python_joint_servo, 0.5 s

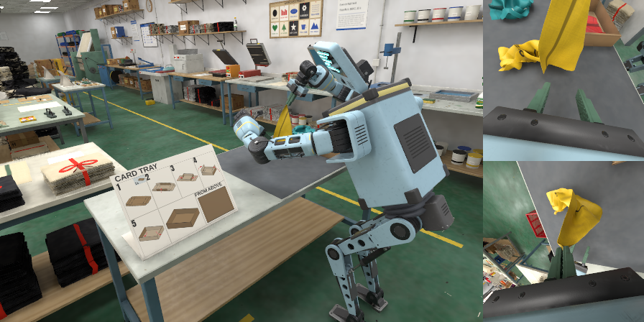R joints 127 14 -60 93 -106 103 160, 555 -12 1114, 44 20 -88, -90 1 -44, 2. L joints 101 29 -53 69 109 -95 -69, 581 120 934, -25 -69 -68, -94 33 2, 50. Torso joints 354. Base. Camera -514 1234 1474, 71 -58 -40, -65 -76 -5
right.servo_j([2.215, 0.250, -1.049, 1.616, -1.851, 1.800, 2.797])
right.gripper.move(0.002)
left.servo_j([1.758, 0.501, -0.925, 1.208, 1.903, -1.652, -1.205])
left.gripper.move(0.050)
torso.move(0.354)
base.move(0.000, 0.000, 0.000)

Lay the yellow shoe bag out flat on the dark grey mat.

right.servo_j([2.215, 0.250, -1.049, 1.617, -1.852, 1.800, 2.799])
right.gripper.move(0.000)
left.servo_j([1.775, 0.288, -0.866, 0.735, 2.005, -1.710, -1.385])
